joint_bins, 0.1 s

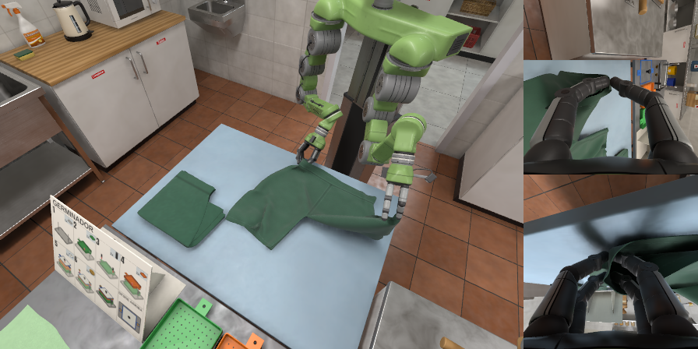R joints -74 -28 13 129 111 107 107, 298 46 852, 65 18 -74, -27 96 0, 0, tips 18 -8 148, 18 6 148, -18 6 148, -18 -9 148. L joints 51 -24 61 118 124 143 -77, 335 505 1087, 45 53 -71, 69 29 66, 0, tips 18 6 144, 18 -10 144, -18 -64 147, -18 64 147. Torso joints 685. Base. Camera 881 665 1764, -32 -55 -77, -87 50 1

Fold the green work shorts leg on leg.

128 128 128 128 128 128 128 0 128 128 128 128 128 128 128 128 128 128 128 128 128 128 128 128 128 128 128 0 128 128 128 128 128 128 128 128 128 128 128 128 128 128 128 128
